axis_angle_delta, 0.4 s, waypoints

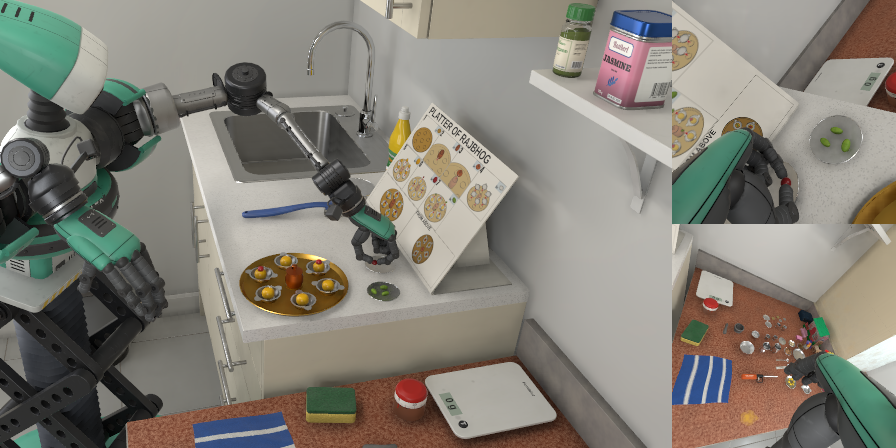R 382 -317 249, 0 0 -100, 100 0 0, 96, tips 15 -12 123, 21 106 124, 4 106 125, -13 107 122, -28 104 102. L 635 242 17, 3 2 -100, -99 -16 -3, 1, tips 18 -34 107, 19 -57 109, 7 -43 69, -10 -40 61, -21 -39 56. Base. Camera 847 -973 813, -21 84 -50, 96 28 6

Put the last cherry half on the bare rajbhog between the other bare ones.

right position: 0.0 0.0 0.0; thumb: 0.0 0.0 0.0
left position: -7.1 -11.9 1.9; rotation: -0.17 -0.37 0.91 0.3; gripper: 0.0; thumb: 0.0 -0.2 -0.2; index: 0.1 0.3 -0.2; middle: 0.0 0.0 0.0; ring: 0.0 0.0 0.0; little: 0.1 0.1 0.1
base: 0.0 0.0 0.0
